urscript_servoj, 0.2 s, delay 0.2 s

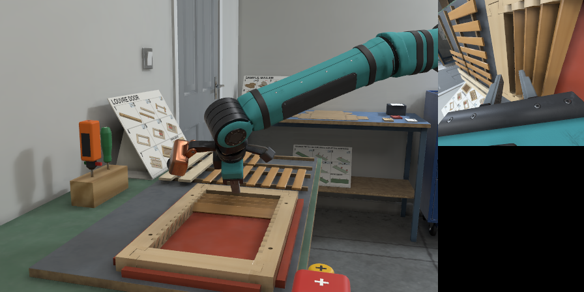R joints -14 9 102 -38 85 22, 700 16 87, -5 -64 -76, -3 77 -64, 33. Camera 662 1038 387, 8 -98 -20, -100 -8 0
servoj([-0.2396, 0.1621, 1.7823, -0.6619, 1.4806, 0.3863])
rq_move(179)

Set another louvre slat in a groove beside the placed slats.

servoj([-0.0111, 0.0637, 1.8659, -0.5863, 1.2177, -0.1504])
